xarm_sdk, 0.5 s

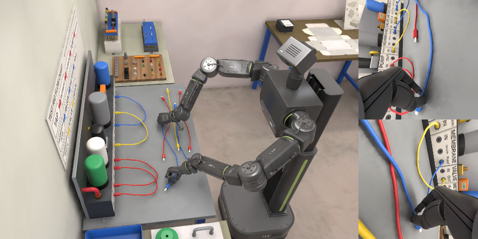R 620 -261 12, 0 -57 -82, 100 -1 0, 0, tips 12 31 105, 13 47 107, 6 37 62, -9 34 55, -18 33 49. L 624 157 12, 42 39 -82, -69 72 0, 0, tips 12 -30 104, 14 -46 106, 5 -37 62, -8 -34 55, -18 -33 50. Base. Camera 747 1012 1279, -13 -71 -69, -99 14 4
right.set_servo_cartesian([619.8, -261.4, 12.2, 179.7, 34.9, 89.3])
right.set_gripper_position(0)
right.move_thumb(12.5, 31.4, 104.8)
right.move_index(13.2, 47.5, 106.5)
right.move_middle(5.7, 36.6, 61.6)
right.move_ring(-8.6, 33.9, 55.0)
right.move_little(-17.8, 33.1, 49.3)
left.set_servo_cartesian([623.5, 156.7, 12.2, -179.9, 34.9, -136.3])
left.set_gripper_position(0)
left.move_thumb(12.5, -29.7, 104.4)
left.move_index(13.5, -45.5, 106.1)
left.move_middle(4.9, -36.9, 61.6)
left.move_ring(-8.3, -34.0, 55.0)
left.move_little(-17.8, -32.5, 49.7)
base.move(0.0, 0.0, 0.0)

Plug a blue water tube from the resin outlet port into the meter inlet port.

right.set_servo_cartesian([619.2, -261.4, 10.4, 180.0, 34.8, 89.5])
right.set_gripper_position(3)
right.move_thumb(15.4, 53.7, 95.1)
right.move_index(18.1, 21.0, 94.7)
right.move_middle(5.7, 36.6, 56.3)
right.move_ring(-8.6, 33.8, 51.8)
right.move_little(-17.5, 33.2, 45.5)
left.set_servo_cartesian([623.6, 157.4, 10.5, -180.1, 34.8, -136.4])
left.set_gripper_position(1)
left.move_thumb(15.4, -51.5, 95.7)
left.move_index(18.3, -21.8, 94.4)
left.move_middle(5.2, -36.9, 55.8)
left.move_ring(-8.3, -33.9, 50.6)
left.move_little(-16.8, -32.5, 46.6)
base.move(0.2, -0.2, 0.0)
